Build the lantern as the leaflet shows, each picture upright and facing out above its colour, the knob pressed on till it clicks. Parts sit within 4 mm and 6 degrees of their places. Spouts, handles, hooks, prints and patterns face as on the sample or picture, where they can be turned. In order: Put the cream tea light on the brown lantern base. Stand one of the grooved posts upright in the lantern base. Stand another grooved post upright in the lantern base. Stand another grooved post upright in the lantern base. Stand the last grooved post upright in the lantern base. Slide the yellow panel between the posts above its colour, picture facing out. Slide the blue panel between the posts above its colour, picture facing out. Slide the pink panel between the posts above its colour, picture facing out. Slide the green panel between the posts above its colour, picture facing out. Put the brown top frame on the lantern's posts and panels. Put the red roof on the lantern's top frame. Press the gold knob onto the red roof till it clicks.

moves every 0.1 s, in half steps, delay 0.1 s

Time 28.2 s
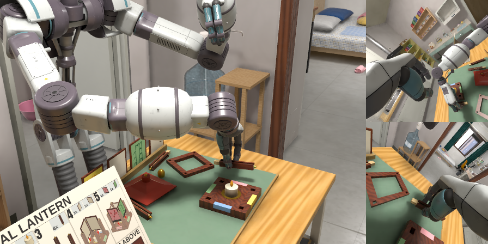C524 R533659539511599499537497593011t521539653i533571655m508571654e412607516 L524570567519591463512535593029t521466653i533418655m509417654e529615684

R476396504478482476500 L497484492
R468396505478482476500e451454464 L492476483
R462400503478482476500e449454464 L483478469
R452402504478480476500e443460467 L476488456
R444410505480480478500e437466469 L473506448
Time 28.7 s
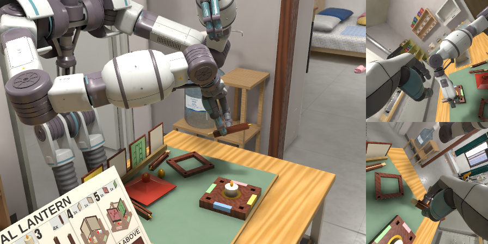C524 R526631540534592482522511597011t521539653i533571655m508571654e399595506 L521565563519591463512535593029t521466653i533418655m509417654e530611679

R436418504480482478500 L473532446
R430430504478482478500 L473556448
R432450504480484480500 L478576458
R440470505484486481500 L487582469498500498500
R456488504489490487500 L494574478
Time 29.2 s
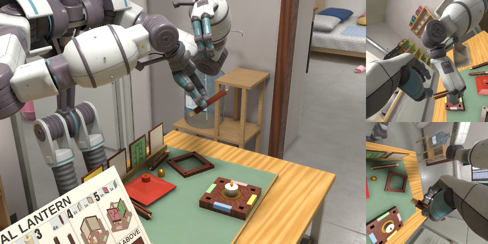C524 R509612541556578472510527596011t521539653i533571655m508571654e379588499 L515578549519591464512535593029t521466653i533418655m509417654e526616671

R472500502493494495500 L499562484
R488502501496496498500 L503542488e484530503
L505530492
L504514496
hold
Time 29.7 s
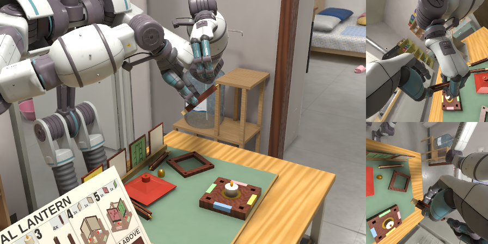C524 R504611541561573471507531595011t521539653i533571655m508571654e371588498 L515591546519591463512535593029t521466653i533418655m509417654e522626673

hold
hold
hold
hold
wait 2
L502506498500498500500
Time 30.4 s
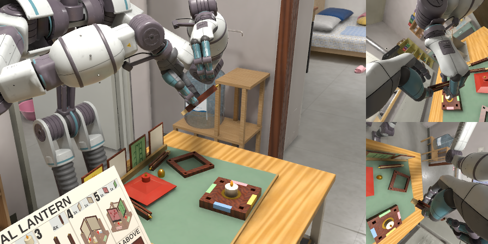C524 R504611541561574471507531595011t521539653i533571655m508571654e371588498 L515591546519591463513535593029t521466653i533418655m509417654e522626673

L504514496
L505524490502498500500
L509532485502496500500
L509534485
L507534487
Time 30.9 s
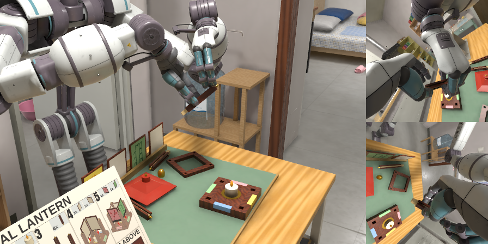C524 R504611541561574471507531595011t521539653i533571655m508571654e371588498 L517597543520591464510534593029t521466653i533418655m509417654e521628673

L505524492
L504516496
L502506498
hold
hold
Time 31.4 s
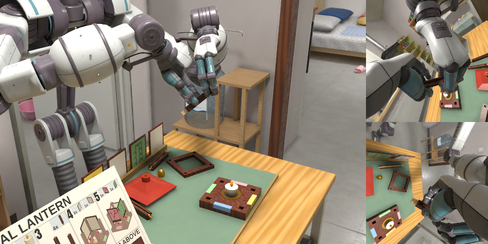C524 R504611541561574471507531595011t521539653i533571655m508571654e371588498 L518602541520591464510534593029t521466653i533418655m509417654e519631674

Lt500496500i500503500m500503500
Lt500494500i500505500m500505500
hold
Lt500495500i500505500m500505500
Rt503538484i497481492m499484492 Lt500501500i500505500m500505500
Lt500501500i500505500m500505500
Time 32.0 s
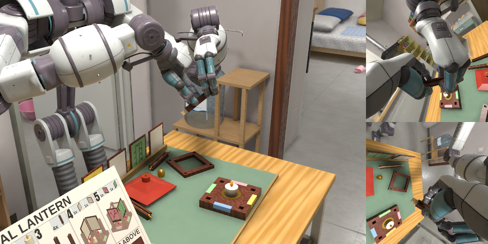C524 R504611541561574471508531595011t522539653i533571655m508571654e371588498 L518602542520591464510534593018t522461654i533423655m509423654e519631674

Li500505500m500505500
Li500505500m500505500
Li500500499m500505500
Lt500490498i499503499m499502499
Lt502475493i498509497m499507496
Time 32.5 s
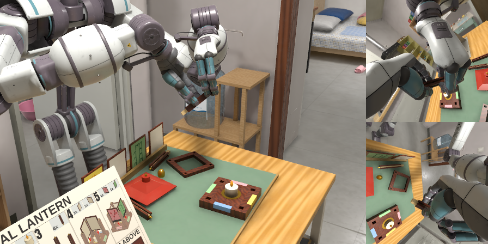C524 R504611541561574471507531595011t521539653i534571655m508572655e371588498 L518602541520591464510534593016t522464654i534428655m509429655e519631673

Lt504463486i497516494m498513492
Lt504462484i497518492m499516491
Lt504462484i497520492m499518491
hold
hold
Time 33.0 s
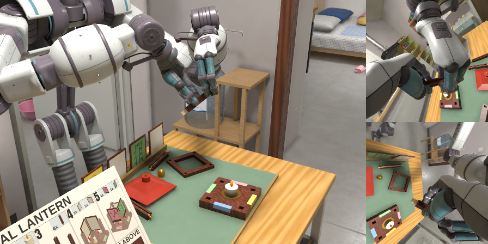C524 R504611541561574471508531595011t521539653i534571655m508572655e371588498 L518602542520591464510534593012t522460653i534429654m510429654e519631674

hold
Rt501520494i498490497m500491497
Rt499500500i500499500m500499500
Rt500499500i500501500m500501500
hold
Rt500500499i500501499m500501499
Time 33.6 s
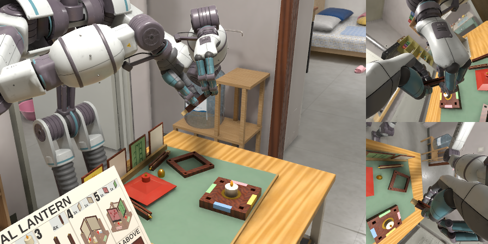C524 R504611541561574471508531595015t521537654i534573655m509573655e371588498 L518602541520591464510535593012t522460653i534429655m511428654e519631674

hold
Rt500496500i500505500m500505500
Rt500493500i500510500m500510500
Rt500495500i499510500
Rt500499500i499505500m500504500
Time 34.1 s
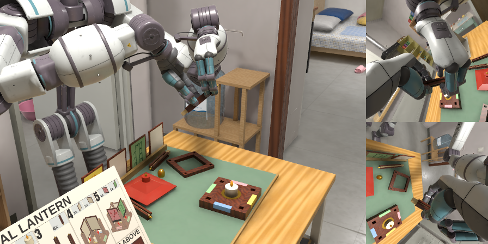C524 R504611541561574471507531595027t521532653i534580655m509580655e371588498 L518602541520591464510534593012t521460653i534429655m511428654e519631674

Rt500502500i499500500
Rt500503500
R498498500i500499500
R494492503
R488482505502502500500 Lt505463484i496518492
R481470508502504500500
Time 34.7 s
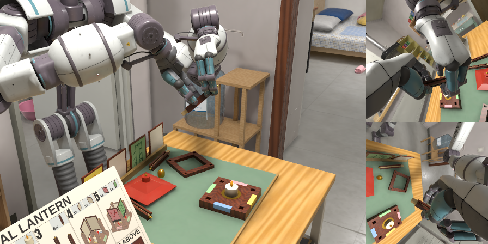C524 R503610541561574471508531595027t521534653i533582655m509582655e371588497 L518602541520591464510534593012t522460653i534429655m511428654e519631674

R474456502502508502500i500499500m501499500e484474495 L500498496500500498500
R471444494504514502500e481466494 L503496488499502494500
R472438480506522503500e479464494 L508494473501504488500
R473440464510528505500 L512498455502504482500
R472440450510532505500 L518500434502504476500
